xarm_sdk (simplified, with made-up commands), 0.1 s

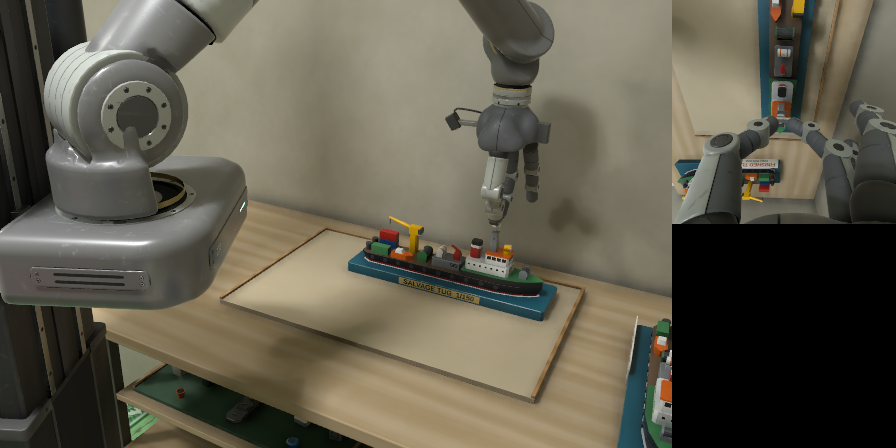R 540 384 170, 1 0 -100, 43 90 0, 10, tips 0 -19 176, 30 94 176, 0 14 179, -30 100 175. Base. Camera 332 -660 567, -6 92 -39, 100 7 1
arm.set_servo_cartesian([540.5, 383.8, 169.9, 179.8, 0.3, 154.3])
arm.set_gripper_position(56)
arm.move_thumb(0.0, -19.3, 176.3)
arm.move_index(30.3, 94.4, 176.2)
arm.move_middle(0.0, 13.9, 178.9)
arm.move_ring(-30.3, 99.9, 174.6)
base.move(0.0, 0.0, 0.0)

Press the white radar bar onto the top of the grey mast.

arm.set_servo_cartesian([539.9, 384.7, 164.7, 180.5, 0.5, 154.3])
arm.set_gripper_position(2)
arm.move_thumb(0.0, -0.5, 168.3)
arm.move_index(30.3, 95.1, 175.6)
arm.move_middle(0.0, -14.5, 164.2)
arm.move_ring(-30.3, 100.1, 174.6)
base.move(0.2, 0.1, 0.0)
